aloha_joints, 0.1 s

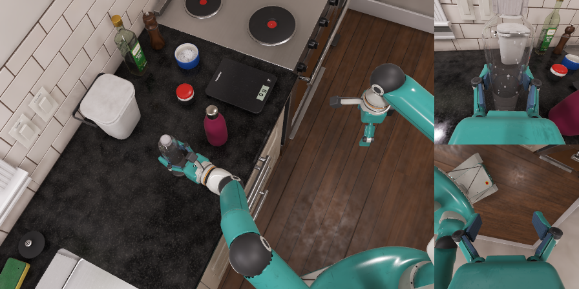R joints -28 33 56 -18 100 140, 500 -81 280, 1 0 -100, 91 -41 1, 96. L joints 11 33 104 31 -55 143, 672 441 159, 80 58 -14, 59 -81 0, 57. Torso joints 543. Camera 120 361 1342, 40 -5 -91, -32 -94 -9
[0.200, 0.574, 1.809, 0.542, -0.963, 2.492, 0.59, -0.491, 0.575, 0.971, -0.315, 1.749, 2.448, 1.00, 0.543]

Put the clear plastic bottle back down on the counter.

[0.260, 0.631, 1.640, 0.578, -0.880, 2.445, 0.49, -0.491, 0.574, 0.973, -0.315, 1.750, 2.449, 1.00, 0.543]
